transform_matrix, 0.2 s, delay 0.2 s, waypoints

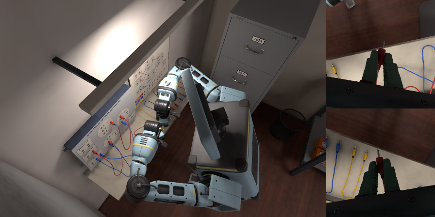R 375 -125 197, -10 -3 -99, -26 97 0, 11. L 395 39 199, -8 8 -99, 68 73 0, 11. Base. Camera 243 481 1346, 13 -52 -84, -97 -25 1
right matrix: -0.961 -0.256 -0.104 0.375 -0.254 0.967 -0.032 -0.125 0.109 -0.004 -0.994 0.197; gripper: 0.011
left matrix: -0.726 0.683 -0.079 0.395 0.679 0.730 0.079 0.039 0.111 0.004 -0.994 0.199; gripper: 0.011
base: 0.000 0.000 0.000

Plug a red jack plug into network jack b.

right matrix: -0.962 -0.253 -0.103 0.375 -0.252 0.967 -0.024 -0.127 0.106 0.003 -0.994 0.197; gripper: 0.000
left matrix: -0.725 0.684 -0.078 0.394 0.679 0.729 0.082 0.036 0.113 0.006 -0.994 0.200; gripper: 0.000
base: 0.001 0.007 0.023
